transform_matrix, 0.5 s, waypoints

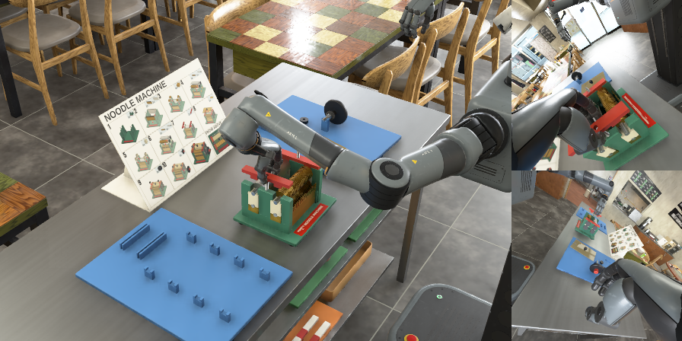R 468 -358 279, 0 -1 -100, 33 94 -1, 31, tips 17 23 123, 26 70 125, 6 70 125, -15 70 121. L 492 476 179, 0 -1 -100, -4 100 -1, 17, tips 16 -31 123, 25 -65 124, 6 -65 124, -14 -64 121. Base. Camera -263 1582 1172, 47 -66 -59, -81 -58 0
right matrix: -0.943 0.333 -0.005 0.468 0.333 0.943 -0.011 -0.358 0.001 -0.012 -1.000 0.279; gripper: 0.031; thumb: 0.017 0.023 0.123; index: 0.026 0.070 0.125; middle: 0.006 0.070 0.125; ring: -0.015 0.070 0.121
left matrix: -0.999 -0.044 -0.001 0.492 -0.044 0.999 -0.008 0.476 0.001 -0.008 -1.000 0.179; gripper: 0.017; thumb: 0.016 -0.031 0.123; index: 0.025 -0.065 0.124; middle: 0.006 -0.065 0.124; ring: -0.014 -0.064 0.121
base: 0.000 0.000 0.000

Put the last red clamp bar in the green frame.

right matrix: -0.946 0.325 -0.005 0.469 0.325 0.946 -0.011 -0.358 0.001 -0.012 -1.000 0.279; index: 0.025 0.071 0.125
left matrix: -1.000 0.000 -0.001 0.491 0.000 1.000 -0.008 0.478 0.001 -0.008 -1.000 0.174; gripper: 0.002; thumb: 0.017 -0.046 0.119; index: 0.024 -0.056 0.121; middle: 0.006 -0.062 0.122; ring: -0.014 -0.061 0.120
base: 0.000 0.000 -0.001
